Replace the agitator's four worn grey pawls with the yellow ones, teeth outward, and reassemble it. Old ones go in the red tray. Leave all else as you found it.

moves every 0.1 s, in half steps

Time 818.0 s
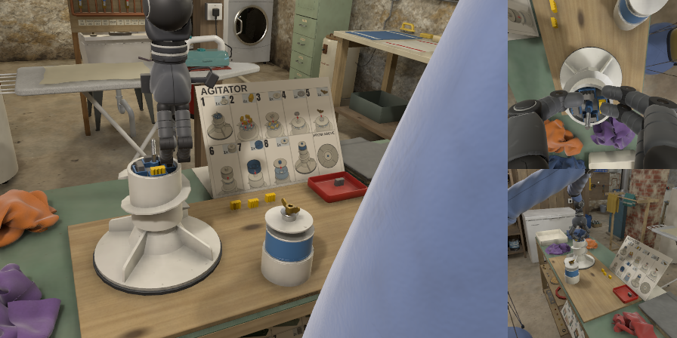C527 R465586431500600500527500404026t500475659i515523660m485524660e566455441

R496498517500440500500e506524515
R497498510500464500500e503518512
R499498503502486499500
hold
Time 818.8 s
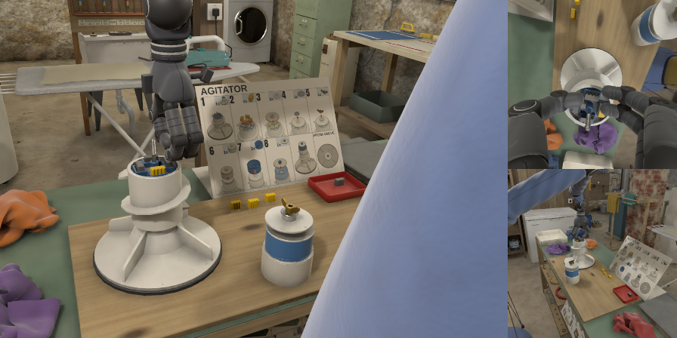C527 R465586434500600500554500416026t500475659i515523660m485524660e566457443

R500516496
R499518496
R499514496t500504500i500496500m500496500
R500508496t500505500i500495500m500495500
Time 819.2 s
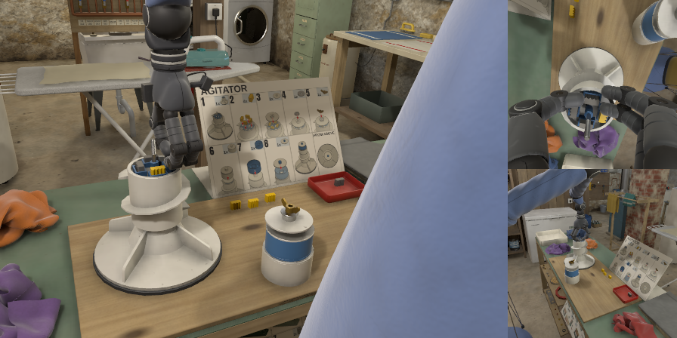C527 R465590433500600500554500416022t500477659i515522660m485522660e565459444

hold
Rt500499500i500495500m500495500
Rt500499499i500500499m500499500
Rt500502498i500499499m500499499
hold
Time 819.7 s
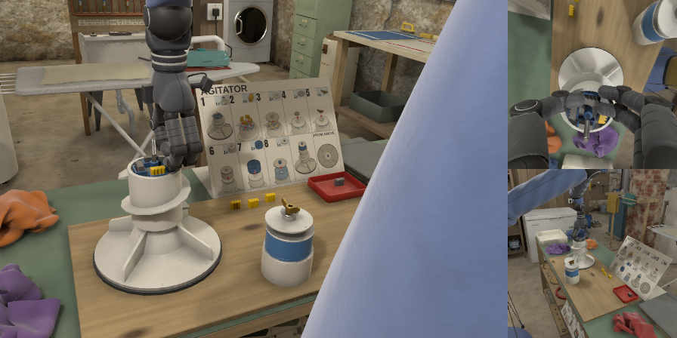C527 R465590433500600500554500416018t500477658i515518659m485519660e565460444

R499498498t500503499i500499500m500498499
R499494498
R499474496
R500450496i500499500m500497499
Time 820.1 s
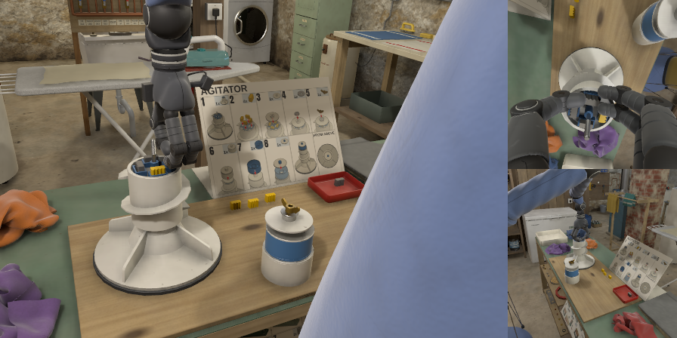C527 R465588434500600500554500416017t500479658i515517659m485520660e566459443

R503424497e521466483
R508412503500504500500e529460480
R526422518500512500500e544470487
R551448536500520500500e562488499
